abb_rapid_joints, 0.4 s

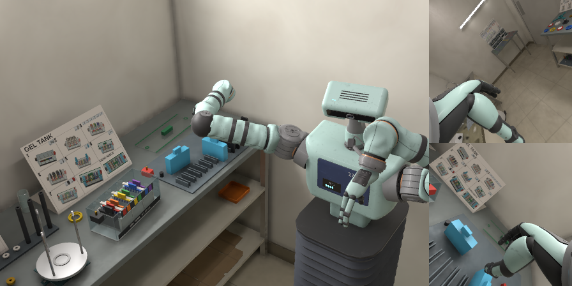R joints 97 70 99 113 -33 -92 -55, -9 -703 1090, 1 -10 -100, 7 -99 10, 27, tips 12 12 105, 12 67 106, 5 36 62. L joints 136 73 -81 96 138 -112 90, 454 187 1352, 0 0 -100, -100 0 0, 81, tips 13 10 103, 18 -89 104, 3 -90 105. Torso joints 264. Base. Camera 1420 576 2203, -64 -55 -54, -62 78 -4
T_ROB_R: MoveAbsJ [97.4,69.9,98.8,112.9,-33.5,-92.2,-55.0], vmax, fine, tool0;
T_ROB_R: g_MoveTo 27.2;
T_ROB_R: Set_thumb [12.2,11.6,104.7];
T_ROB_R: Set_index [12.4,66.6,105.5];
T_ROB_R: Set_middle [5.0,36.3,62.3];
T_ROB_L: MoveAbsJ [135.5,73.4,-80.7,96.2,138.0,-112.3,89.9], vmax, fine, tool0;
T_ROB_L: g_MoveTo 80.6;
T_ROB_L: Set_thumb [12.7,10.3,103.3];
T_ROB_L: Set_index [17.8,-89.0,104.3];
T_ROB_L: Set_middle [3.5,-89.5,105.2];
Set_torso [263.9];
Set_base [0.0,0.0,0.0];

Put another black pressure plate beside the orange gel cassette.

T_ROB_R: MoveAbsJ [97.3,87.0,96.9,104.4,-33.5,-97.2,-59.1], vmax, fine, tool0;
T_ROB_R: g_MoveTo 27.5;
T_ROB_R: Set_thumb [12.2,11.9,104.6];
T_ROB_R: Set_index [12.4,66.7,105.5];
T_ROB_R: Set_middle [4.7,36.5,62.1];
T_ROB_L: MoveAbsJ [135.5,73.3,-80.7,96.1,137.9,-112.3,89.8], vmax, fine, tool0;
